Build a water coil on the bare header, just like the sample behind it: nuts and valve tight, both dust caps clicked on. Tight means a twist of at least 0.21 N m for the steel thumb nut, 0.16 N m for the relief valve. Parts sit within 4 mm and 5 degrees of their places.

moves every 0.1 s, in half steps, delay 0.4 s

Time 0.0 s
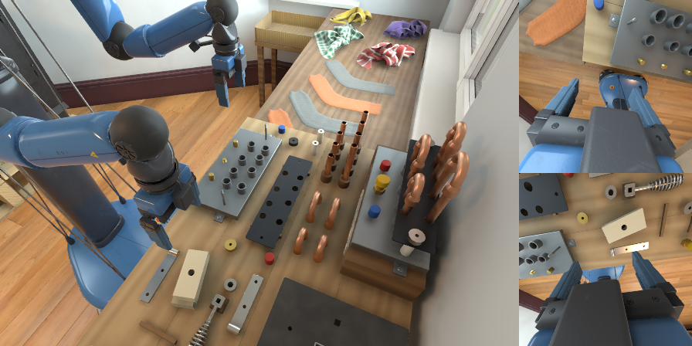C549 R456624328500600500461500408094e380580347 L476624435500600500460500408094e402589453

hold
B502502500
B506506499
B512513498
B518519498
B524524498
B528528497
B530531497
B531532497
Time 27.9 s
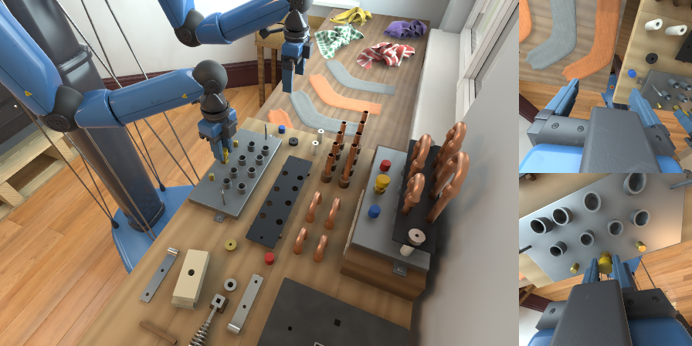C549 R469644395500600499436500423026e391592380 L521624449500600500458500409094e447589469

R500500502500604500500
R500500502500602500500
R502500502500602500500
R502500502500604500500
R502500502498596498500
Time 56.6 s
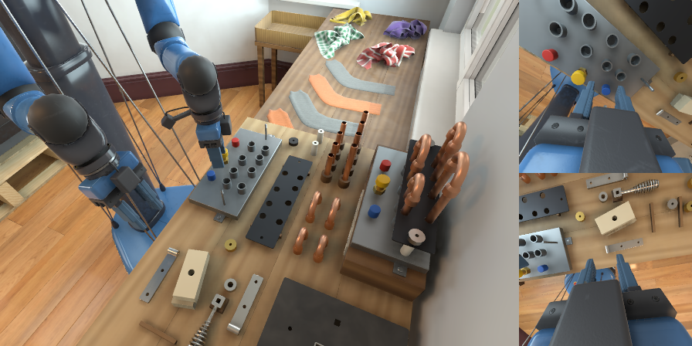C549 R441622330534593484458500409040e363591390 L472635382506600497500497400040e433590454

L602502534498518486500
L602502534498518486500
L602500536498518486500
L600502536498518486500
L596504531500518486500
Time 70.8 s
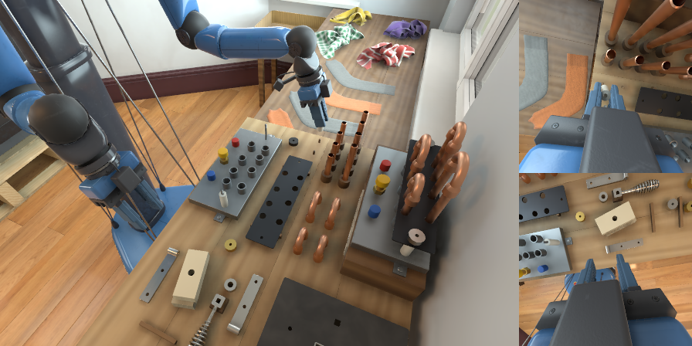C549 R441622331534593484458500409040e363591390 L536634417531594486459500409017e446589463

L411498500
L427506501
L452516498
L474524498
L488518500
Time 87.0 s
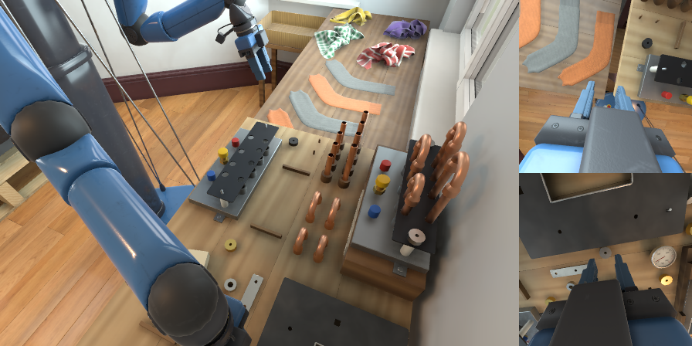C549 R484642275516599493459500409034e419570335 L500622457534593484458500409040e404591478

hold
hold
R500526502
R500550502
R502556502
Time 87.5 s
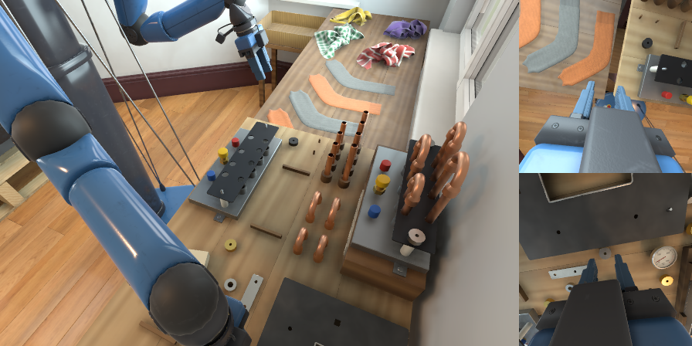C549 R484643275516598492458500409034e419570335 L500622457534593484458500409040e405591478

R502548500
R500528500
hold
hold
R498498502500500500466
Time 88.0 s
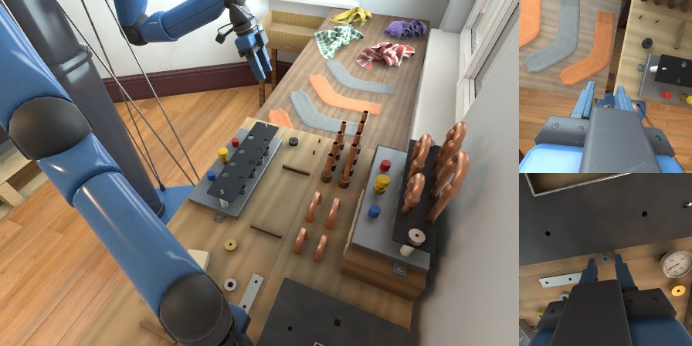C549 R484653275515599493458500409034e422567333 L500622457534593484458500409040e404591478

hold
R500500500
hold
hold
hold
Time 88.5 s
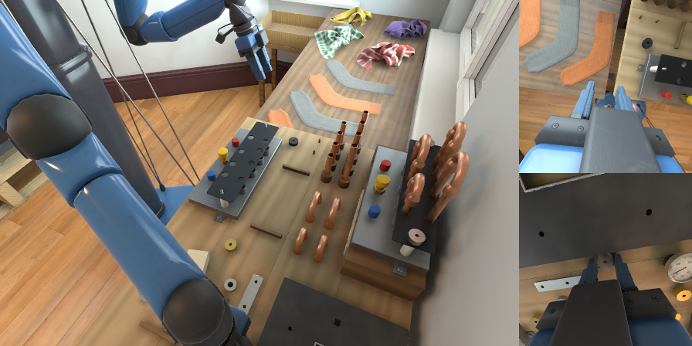C549 R484655275516598492458500409034e423565331 L500622457534593484458500409040e405591478

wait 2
R500474500
R500448500
R500438502
R499438506
R496448528
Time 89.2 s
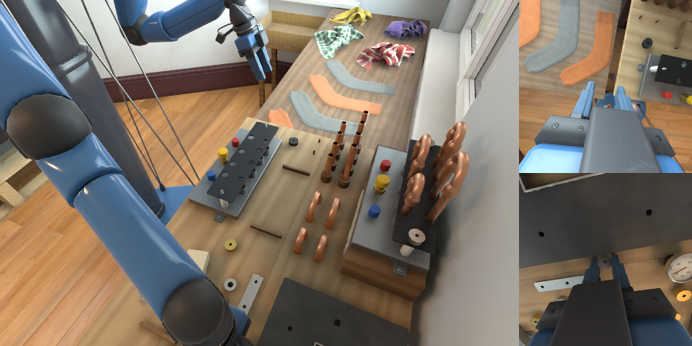C549 R484654275515599493458500409025e423565331 L500622457534593484458500409040e405591478

R492462553
R488472579
R485478595
R483484605
R483488605
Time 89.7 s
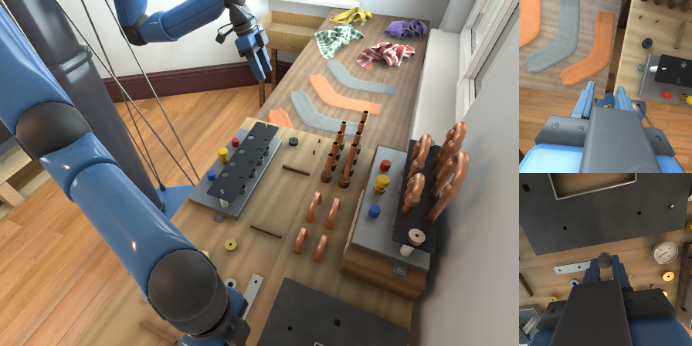C549 R483639279516598492458500409025e418573337 L500622457534593484458500409040e405591478

R483490605
R483490605
R486490603
R485490605
R483490605
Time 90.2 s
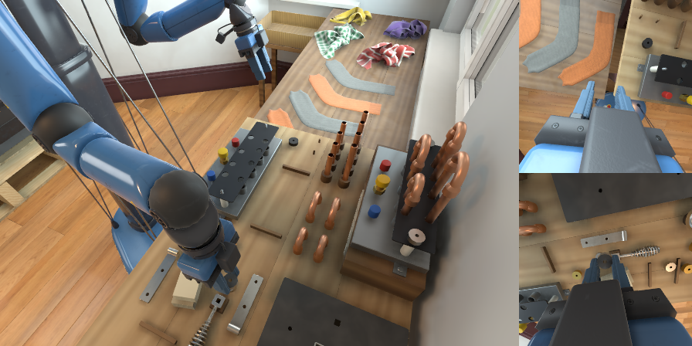C549 R479633306516598492458499409025e407585355 L500622458534593484458500409040e405591478

R483490605
R484492601
R485496595
R489500583
R491504569
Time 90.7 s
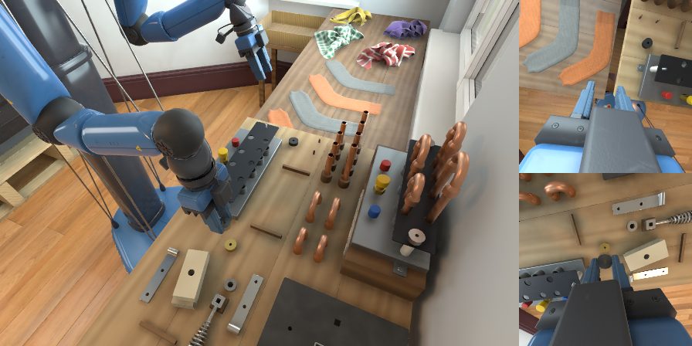C549 R475630334516598492458499409025e396591369 L500622457534593484458500409040e405591478

R493514545
R496522524
R498518510
R500510502
R500504500
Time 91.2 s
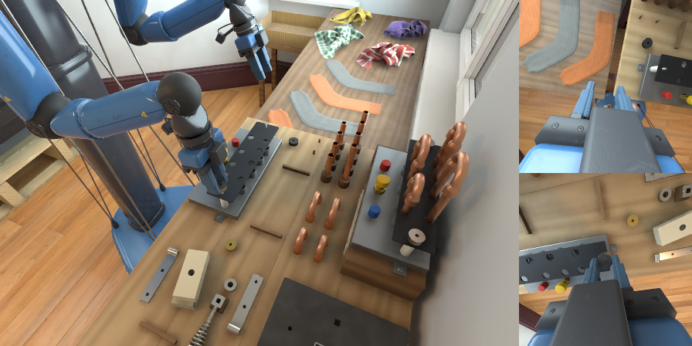C549 R471631357516598492458499409025e386593376 L500622457534593484458500409040e405591478

hold
hold
hold
hold
R500502500
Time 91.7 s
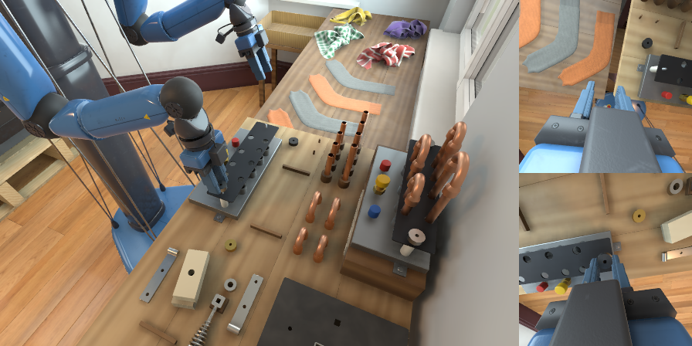C549 R471634358515599493459500409025e385593376 L500622457534593484458500409040e405591478

R498506502
R498516502
R498522500
R498516500
hold
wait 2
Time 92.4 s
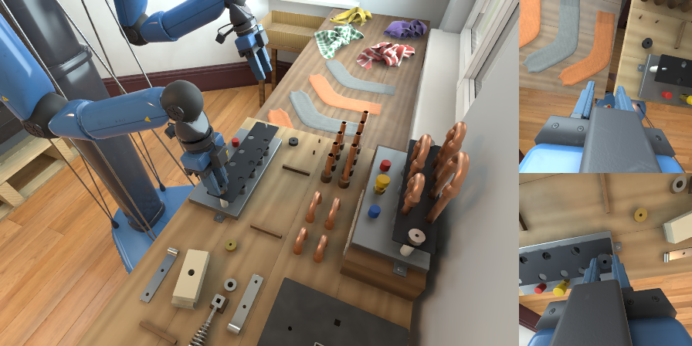C549 R471636359515599493459500409025e384593376 L500622457534593484458500409040e405591478

R500504500500500500514
R500504500500500500511
hold
hold
hold
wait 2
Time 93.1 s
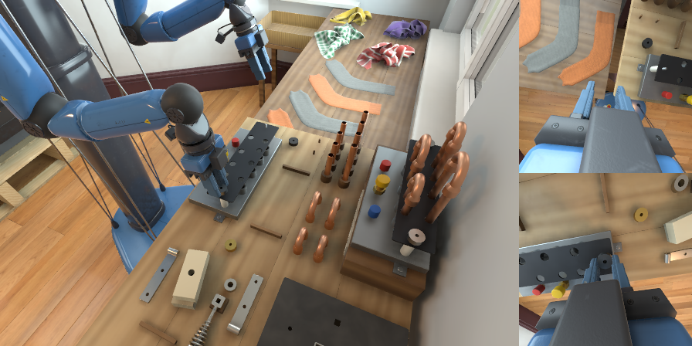C549 R470637358516598493458500409025e384593376 L499622457534593484458500409040e404591478

hold
R498474498500490502508
R496452487500480502500
R490456462499470504500
R480472434501462504500
R473490415501456504500
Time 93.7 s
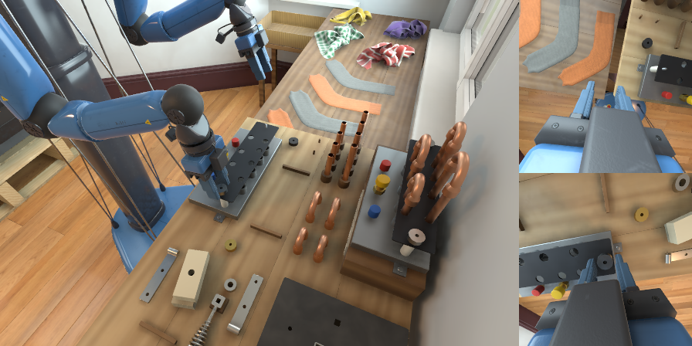C549 R471637359516598493458500409036e384593377 L500622457534593484458500409040e405591478

R471506404499452504500
R471512400499450504500
R471512402499452504500
R471512402500452502500
R469510402500450502500
